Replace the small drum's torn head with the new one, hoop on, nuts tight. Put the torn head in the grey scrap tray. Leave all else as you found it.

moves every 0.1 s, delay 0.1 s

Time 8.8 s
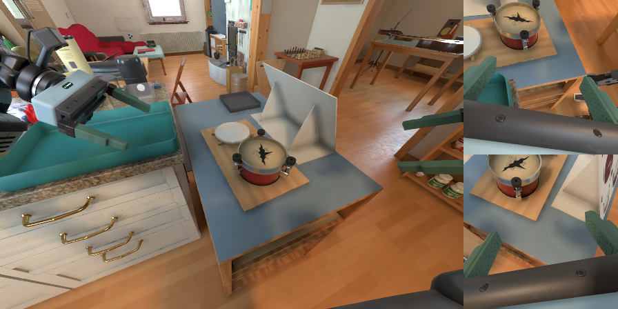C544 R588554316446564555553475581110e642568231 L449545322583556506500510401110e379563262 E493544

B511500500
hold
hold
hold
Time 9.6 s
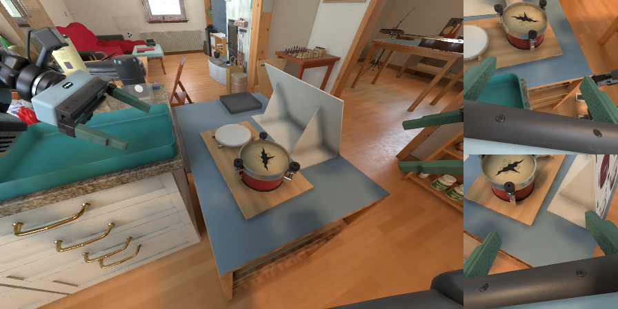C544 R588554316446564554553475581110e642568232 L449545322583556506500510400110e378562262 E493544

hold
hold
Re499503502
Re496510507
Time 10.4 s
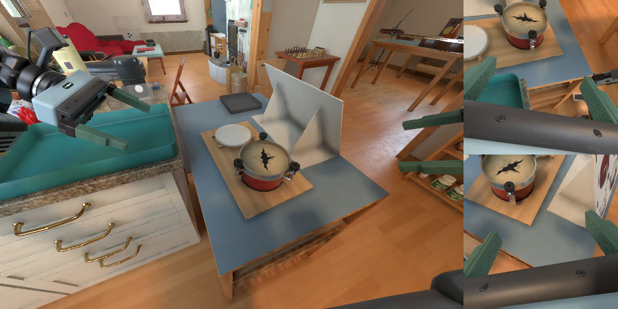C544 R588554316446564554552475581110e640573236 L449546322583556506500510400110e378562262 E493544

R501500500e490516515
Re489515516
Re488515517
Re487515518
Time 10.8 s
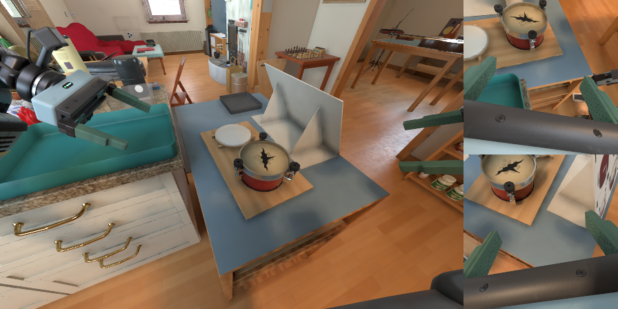C544 R588554316446564554552476582110e635580242 L449545322583556506500510400110e378562262 E493544

Re486514519
Re485513519
R498501500499502500460e488509516
R491503502494505502460e501497504
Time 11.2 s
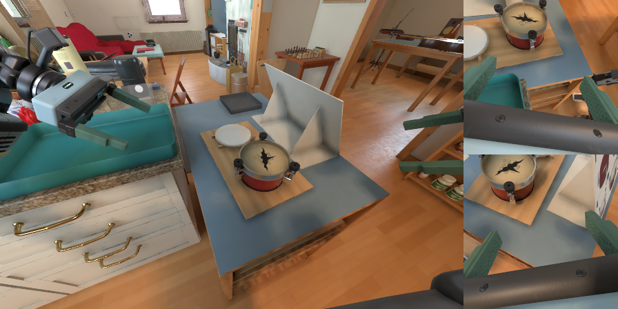C544 R588554316446564554553476581107e629586251 L449545322583556506500510400110e378562262 E493544

R482505504488510504460e515480494
R470508506480518507460e520466497
R462511507477523509473
R465510507480522507500
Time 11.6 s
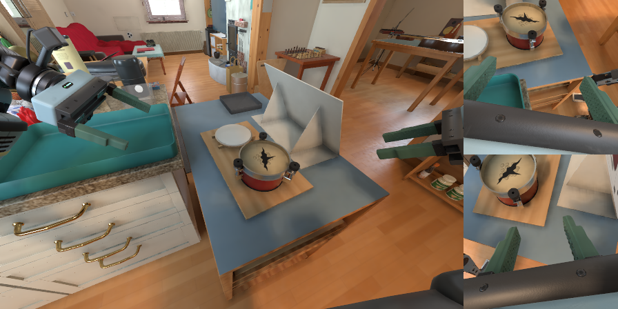C544 R577557318451572549570498572049e633578251 L449545322583556506500510400110e378562262 E493544

R471508506483519506500
R474507505484518506500
R472508506484520506500
R468509507483523505500
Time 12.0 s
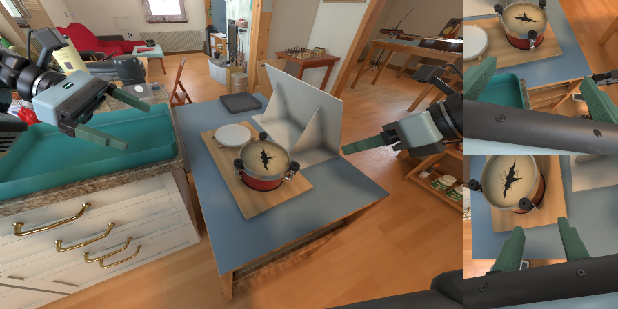C544 R562562321459582541588523541044e634564262 L449545322583556506500510400110e378562262 E493544

R465509507482525505500
R461510508480529505500
R456512509478534504500e459491548
R452512510479537502500e462476543
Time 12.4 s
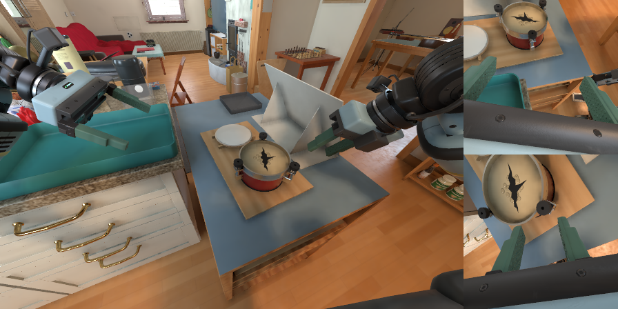C544 R547566323468589531594534498044e622566279 L449545322583556506500510400110e378562262 E493544

R452512509480539501500e464469537
R452512509481540500500e461466533
R452512509482540499500e458464529
R452511509484540497500e455462525
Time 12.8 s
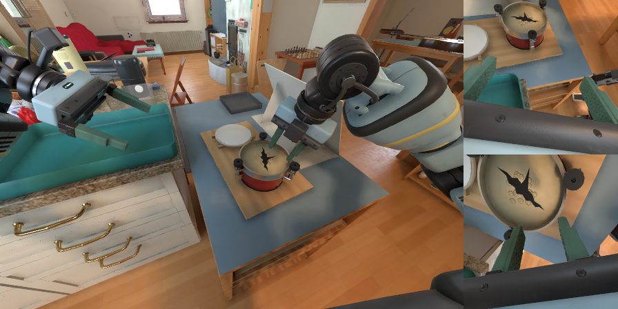C544 R526571327484597517574524437044e604553296 L449545322583556506500510400110e378562262 E493544

R454511509486540496500e452462520
R461509508490534496500e456475514
R470506506493526496500e463489509
R480505503495518497500e472496506
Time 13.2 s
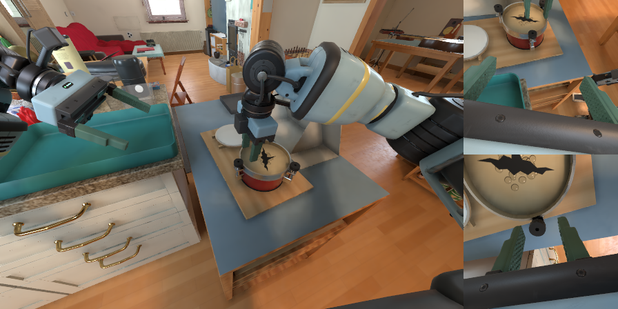C544 R507576331497600504530505405044e583538305 L449545322583556506500510400110e379562262 E493544

R487503502497511499500e483495503
R493502502499506500500e492494501
R497501501e497492500
R499501500499501500500e501495499
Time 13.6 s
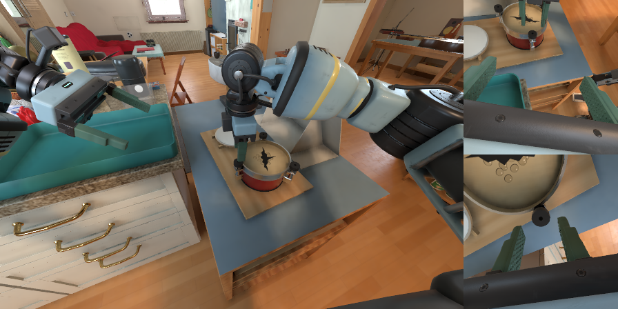C544 R502577332500600501515501401044e574535306 L449545322583556506500510400110e379562262 E493544

hold
hold
hold
R500512500500504500500
R499524500501508500500
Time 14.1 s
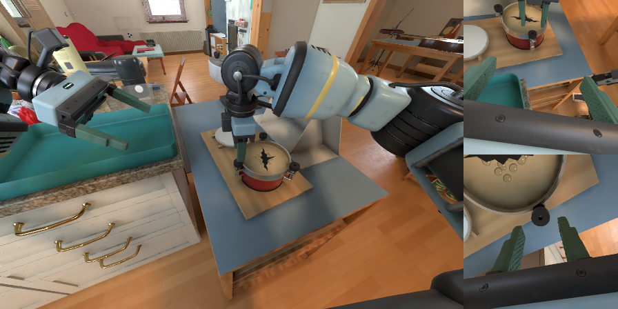C544 R502577332500600500514500401044e574534306 L449546322583556506500510400110e378562262 E493544

R500526500501507500500
R500520500
R500511500
R500504500500500500460
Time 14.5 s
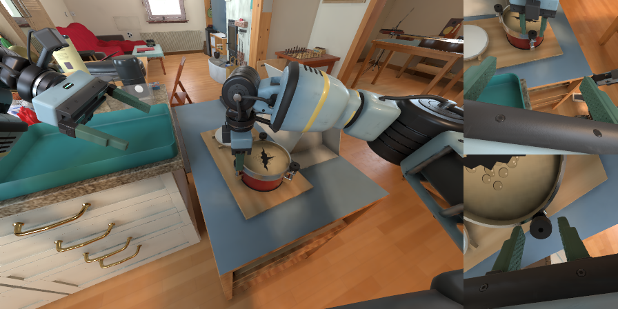C544 R502587332500600501506501400044e575539307 L449546322583556506500510400110e378562262 E493544

R500500500500500500460
R500500500500500500464
hold
R500500500499496500500
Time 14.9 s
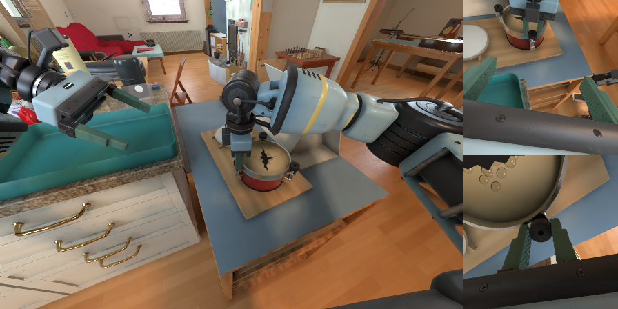C544 R502588332500600501506501400027e575540307 L449546322583556506500510400110e378562262 E493544

R500499500500476500500
R500499500500454500500
R500499500500445500500
R500499500500443500500
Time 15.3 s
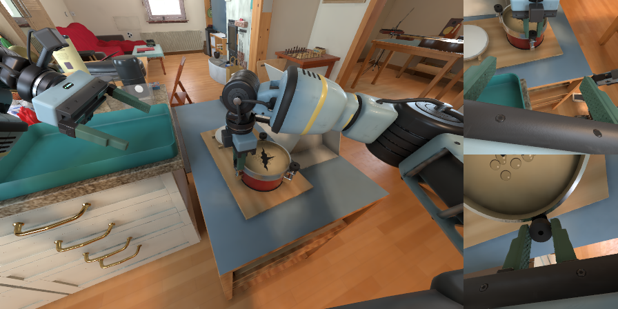C544 R502588332500600500541500409026e575540307 L449546322583556506500510400110e378562262 E493544

R500499500500443500500
R500499500500442500500
R500499500500442500500
R500499499500443500500e500496500
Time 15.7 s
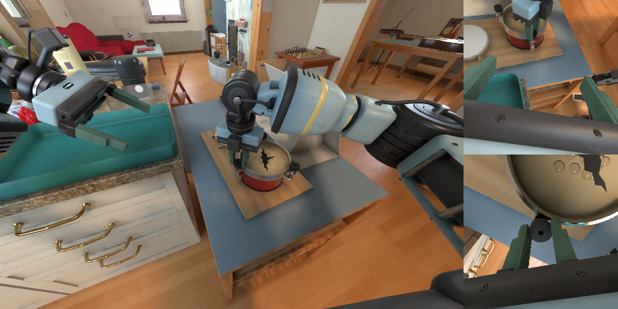C544 R502588332500600500596500473026e575541307 L449546322583556506500510400110e379562262 E493544

R500499499500443500500
R500499499500443500500
R501499500500442500500
R501499500500443500500
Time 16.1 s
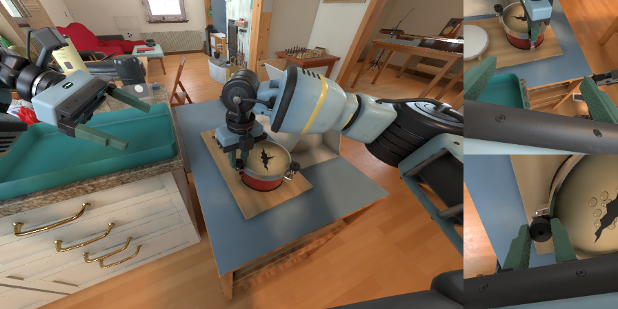C544 R502588331500600500582500557026e575540307 L449545322583556506500510400110e379562262 E493544

R501499500500443500500
R501499500500443500500
R501499500500443500500
R501499500500443500500
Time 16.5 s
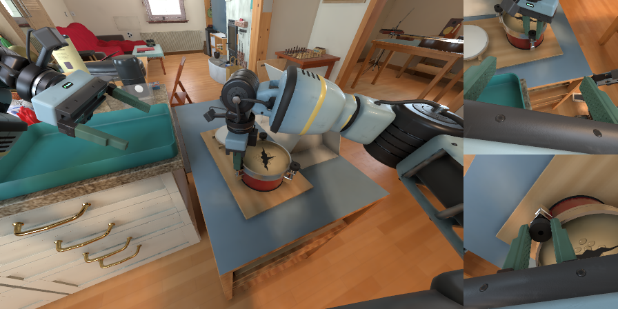C544 R502588331500600499509501600026e575541307 L449545322583556506500510400110e379562262 E493544

R501499501500443500500e500497500
R501500501500443500500
R501500501500443500500
R501499501500443500500
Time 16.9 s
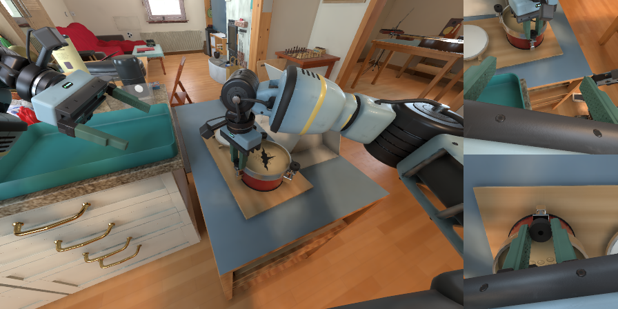C544 R502587331500600500429501571026e575541307 L449545322583556506500510400110e379562262 E493544

R501499501500443500500
R501499500500443500500
R501499500500442500500
R500499500500443500500e500497500
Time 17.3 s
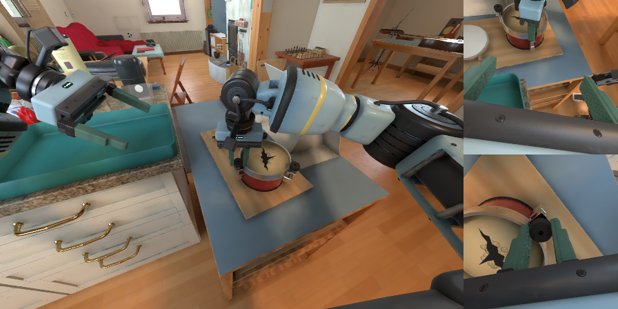C544 R502587331500600500400500491026e575541307 L449545322583556506500510400110e379562262 E493544

R500499500500443500500
R500499500500447500510
R500499500500467500500
R500499500500489500500
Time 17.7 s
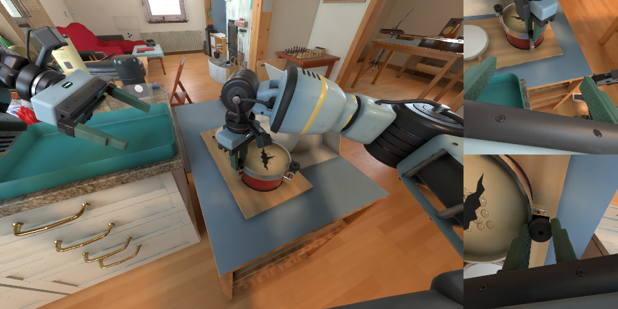C544 R502587331500600500446501416035e575541307 L449545322583556506500510400110e379562262 E493544

R500500500500498500500
hold
hold
R500501500500525500500
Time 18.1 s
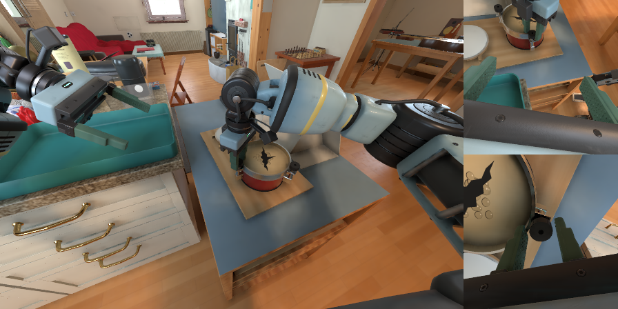C544 R502587332500600501450501413036e575541307 L449545322583556506500510400110e379562262 E493544

R500501500500549500500
R500500500500557500500
R500500500500557500500e499497500
R500500500500557501500
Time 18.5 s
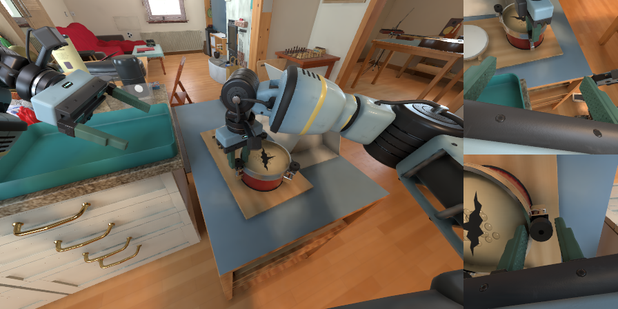C544 R502587332501600500410501456036e574541307 L449545322583556506500510400110e379562262 E493544

R500500500500557501500
R500500500499557500500
R500500500499557500500
R500500500500557500500
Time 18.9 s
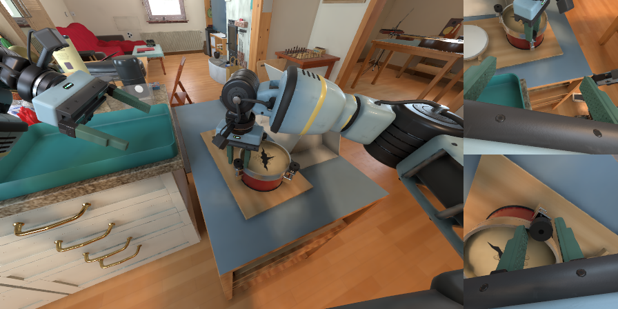C544 R502588332500600500408500540036e574541307 L449546322583556506500510400110e378562262 E493544

R500500500500557500500
R500500500500558500500
R500501500500557500500e501497500
R500501500500557500500
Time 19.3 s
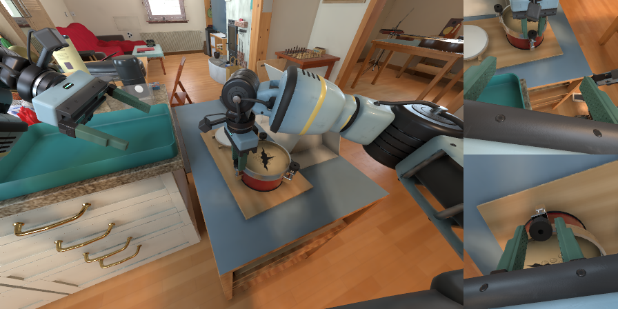C544 R502588332500600499473501596036e575542307 L449546322583556506500510400110e378562262 E493544

R500500500500558500500
R500499500500557500500
R500500500500557500500
R500500500500557500500
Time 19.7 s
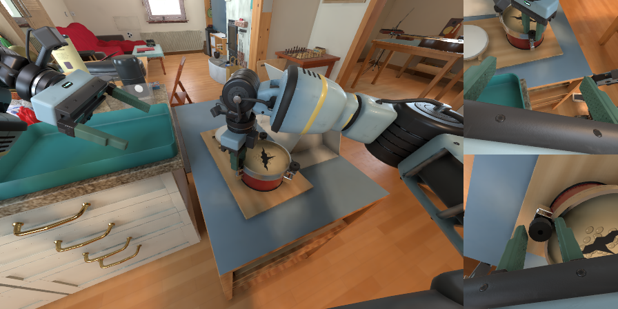C544 R502587332500600500565500576036e575541307 L449545322583556506500510400110e378562262 E493544

R500500500500557500500
R500500500500557500500
R500500500500557500500
R500500500500557500500e500497500
